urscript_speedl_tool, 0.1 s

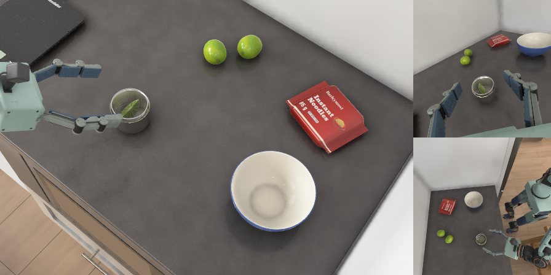R -150 730 484, 81 47 36, 41 -1 -91, 100. Camera 857, 4 87 48, 100 -5 0

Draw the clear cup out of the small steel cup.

speedl(in_tool([-0.046, -0.041, 0.007, -0.07, 0.23, 0.13]), a=5)
rq_move(69)
